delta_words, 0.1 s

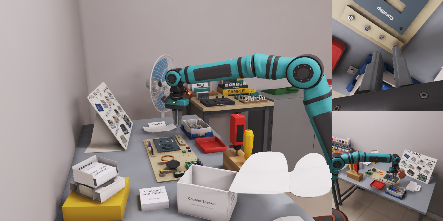R 41 421 1345, 0 100 1, -85 0 52, 15. Camera 515, -1 26 97, 100 4 0

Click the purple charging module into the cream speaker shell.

R left 69 down 13 near 45 tipnear 1 cw 23 open 6
